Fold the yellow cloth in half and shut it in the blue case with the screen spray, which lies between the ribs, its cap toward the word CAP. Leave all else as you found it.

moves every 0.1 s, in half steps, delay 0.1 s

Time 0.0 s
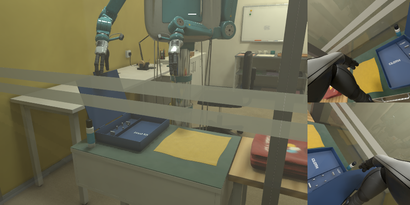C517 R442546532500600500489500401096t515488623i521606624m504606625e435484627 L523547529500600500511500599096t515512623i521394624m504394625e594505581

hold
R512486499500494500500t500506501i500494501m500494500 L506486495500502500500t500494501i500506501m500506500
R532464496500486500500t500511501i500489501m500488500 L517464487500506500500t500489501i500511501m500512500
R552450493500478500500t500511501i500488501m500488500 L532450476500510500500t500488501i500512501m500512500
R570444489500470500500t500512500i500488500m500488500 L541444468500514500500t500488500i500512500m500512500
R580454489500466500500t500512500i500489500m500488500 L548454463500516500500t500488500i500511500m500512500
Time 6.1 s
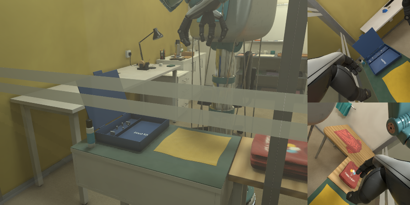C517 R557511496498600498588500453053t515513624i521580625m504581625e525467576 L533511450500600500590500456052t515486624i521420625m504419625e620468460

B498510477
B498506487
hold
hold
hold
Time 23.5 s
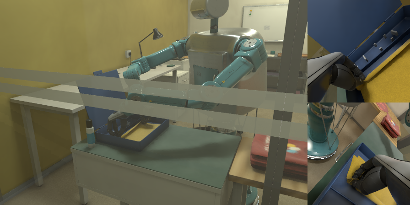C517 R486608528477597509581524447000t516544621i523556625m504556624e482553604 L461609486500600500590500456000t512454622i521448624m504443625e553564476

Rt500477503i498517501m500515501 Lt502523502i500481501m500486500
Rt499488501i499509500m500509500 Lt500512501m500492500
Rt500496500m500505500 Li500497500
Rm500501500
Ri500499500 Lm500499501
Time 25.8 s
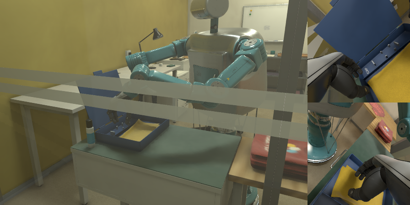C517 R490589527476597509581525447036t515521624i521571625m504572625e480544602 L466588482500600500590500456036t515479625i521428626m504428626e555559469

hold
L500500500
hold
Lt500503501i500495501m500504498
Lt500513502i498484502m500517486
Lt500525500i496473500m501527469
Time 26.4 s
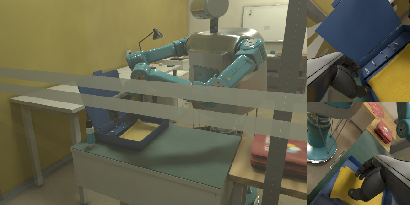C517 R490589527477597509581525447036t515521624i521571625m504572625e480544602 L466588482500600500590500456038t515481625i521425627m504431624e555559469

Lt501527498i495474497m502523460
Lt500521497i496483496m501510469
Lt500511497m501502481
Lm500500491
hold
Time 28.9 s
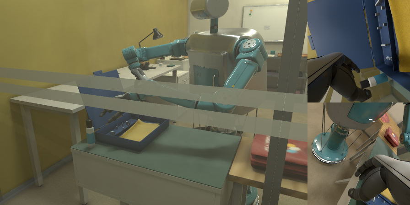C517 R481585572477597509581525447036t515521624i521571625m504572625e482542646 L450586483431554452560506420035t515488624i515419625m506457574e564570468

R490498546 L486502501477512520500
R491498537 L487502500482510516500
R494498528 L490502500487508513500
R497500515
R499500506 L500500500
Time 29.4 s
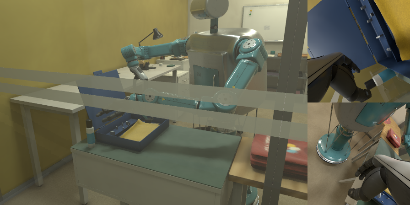C517 R479585584477597509581525447036t515521624i521571625m504572625e487540657 L445586483418531452551500414035t515488624i515419625m506457574e566571468

hold
hold
hold
L483506491t500494500i500505500
L467510483
L461512479i500505500
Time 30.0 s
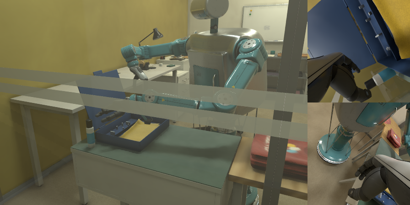C517 R479585584477597509581525447036t515521624i521571625m504572625e487540657 L443586482418531452551500414032t515485624i515421625m506457574e563569469

L464512480t500496500i500505500
L471510482t500496500i500505500
L480506487i500505500
L490504493t500496500i500505500
Lt500496500i500505500
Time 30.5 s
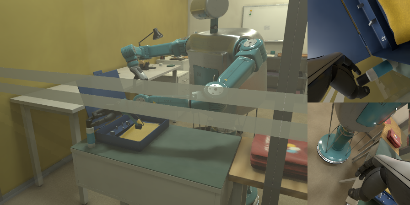C517 R479585584477597509581525447036t515521624i521571625m504572625e487540657 L435589477418531452551500414022t516479624i516429625m506457574e556562470

Lt499496500i499505500
Lt499496500i499505500
Lt500496500i500505500
Lt500496500i500506500
Lt500495500i501506500
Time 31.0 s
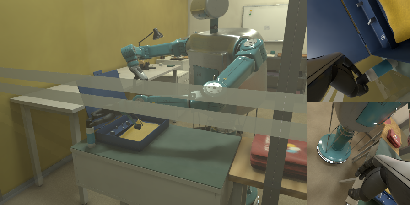C517 R479585584477597509581525447036t515521624i521571625m504572625e487540657 L435589477418531452551500414013t515474624i515435626m506457574e556562470

Lt500497499i500504499
Lt501492498i502508497m500500498
Lt501486496i502513495m500500497
Lt501485496i502514495m500500497
Lt501485496m500500497
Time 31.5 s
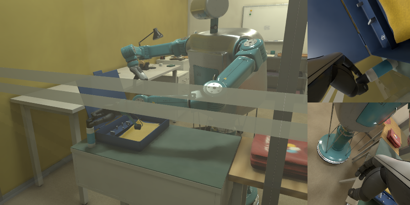C517 R479585584477597509581525447036t515521624i521571625m504572625e487540657 L435589477418531452551500414010t515472624i516438625m506456572e556562470

Lm500500497
Lm500500497
Lm500500497
L500488500
L500468500m500500497
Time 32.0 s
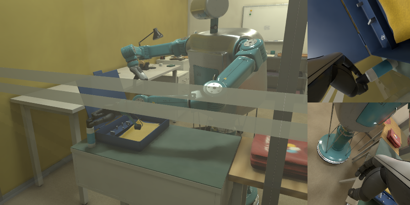C517 R479585584477597509581525447036t515521624i521571625m504572625e487540657 L435589477418532452551500414010t515472624i515438625m506456568e556562470

L500442500
L500422500m500500497
L504424505506500495500
L511442511517498489500
L516470518525496483500m500499499
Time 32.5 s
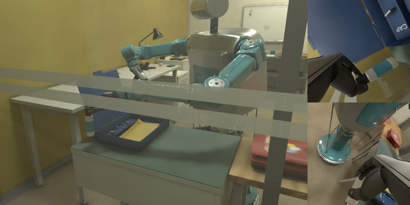C517 R479585584477597509581525447036t515521624i521571625m504572625e487540657 L436573478419535453551502414010t515472624i515438625m506456564e556555465

L519494521528496481500
L520506523530496480500
L520510520530496480500
L520510520530496480500
L520510520530496480500
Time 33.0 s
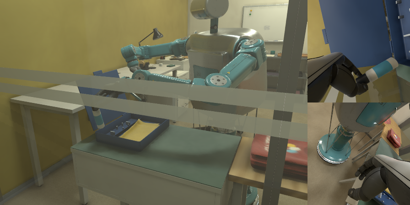C517 R479585584477597509581525447036t515521624i521571625m504572625e487540657 L442573484429560462556514418011t515472624i515438625m506455563e557554464

L519512521531496478500
L519512521531496478500
L519512521530496480500
L516514521530494480500
L514518522530494480500
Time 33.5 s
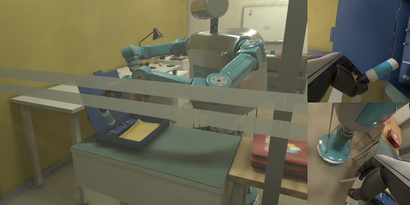C517 R479585584477597509581525447036t515521624i521571625m504572625e487540657 L447577489443579478562524425011t515472624i515438625m506455563e556555464

L511518521530496480500
L511518521530496480500
L510520523531496478500
L508520524531496478500
L510520523530496480500
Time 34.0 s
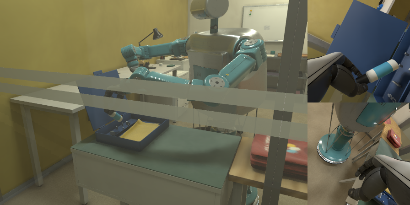C517 R479585584477597509581525447036t515521624i521571625m504572625e487540657 L451583497462592502571531437011t515472624i515438625m506455563e554557468

L510520523530496480500
L510522523530496480500
L510526523528494481500
L509532521527494482500t503485496i502513496
L507540515522496486500
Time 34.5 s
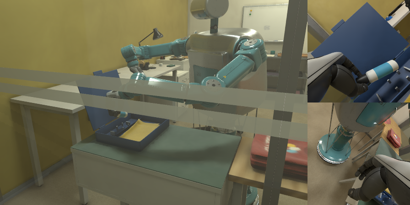C517 R479585584477597509581525447036t515521624i521571625m504572625e487540657 L454589504478594526580533449011t515472624i515438625m506455563e553560472

L505546509512500493500
L502538503503500498500
L500520500
L500504500500500500500
L500500500
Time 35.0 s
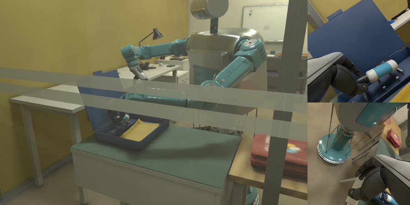C517 R479585584477597509581525447036t515521624i521571625m504572625e487540657 L455598506483593533582532453011t515472624i515438625m506455563e553563475

hold
L500498500
R499508498e500524497 L500496500
R499518498e501554492 Le501508484
R500526500e501572489 Le500516480
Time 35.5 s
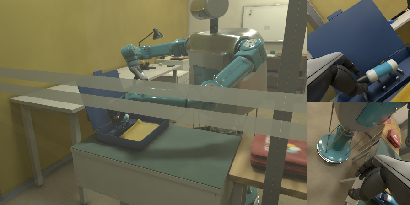C517 R479586584477597509581525447036t515521624i521571625m504572625e487545656 L455597506483593533582532453011t515472624i515438625m506455563e553564474

R500524500e500568490 L499500498e498520481
R500518500e500556490 L500502500e497518487
Re503540490
R501500502 L500498500
hold
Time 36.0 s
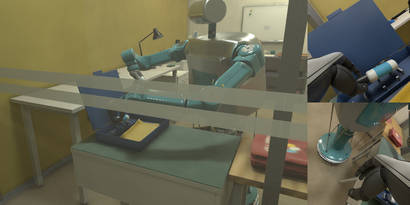C517 R478590584477597509581524447036t515521624i521571625m504572625e487558654 L455598506483593533582532452011t515472624i515438625m506455563e552567471

hold
hold
hold
L497508500503504498500
L494518502505508496500
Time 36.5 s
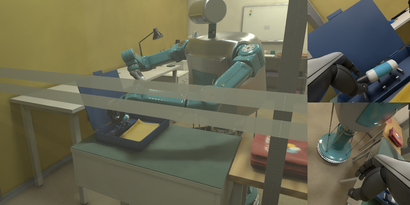C517 R479590584477597509581525447036t515521624i521571625m504572625e487558654 L455598506483593534582532452011t515472624i515438625m506455563e552567472

L491528502508508494500
L493532500510506493500
L496532498511504494500
L499526498509502495500
L499518498508500497500
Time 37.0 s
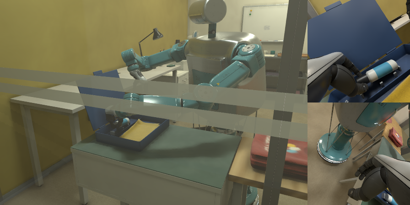C517 R479590584477597509581525447036t515521624i521571625m504572625e487558654 L454605506490590542581532450011t515472624i515438625m506455563e547566479

L499510498506500498500
L500506500503500498500
L500502500
hold
hold
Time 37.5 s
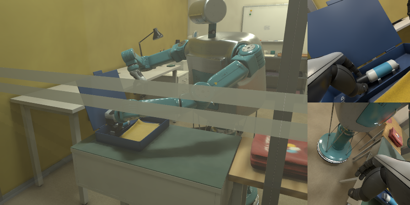C517 R479590584477597509581525447036t515521624i521571625m504572625e487558654 L454607506492589545581532451011t515472624i515438625m506455563e545565480

L502498499t501492498i501507498
L503498498t499500500i500501500
L505498496t500501500i500499500
L506494498t500502500i500499500
L506480498t500502500i500498500
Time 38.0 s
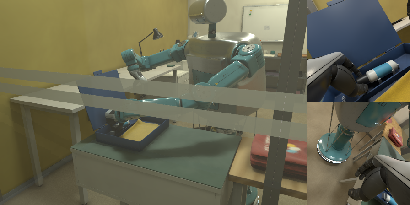C517 R479590584477597509581525447036t515521624i521571625m504572625e487558654 L454607506491589545581532451014t515474625i515436625m506455563e546566479

L508466497t500502500i500498500
L511450494497498502500t500501500i500497500m500500502
L514436495494496505500t501500500i500497500
L513418500490494507500t500499500m500501507
L510404510486492508500m500501504e519472455
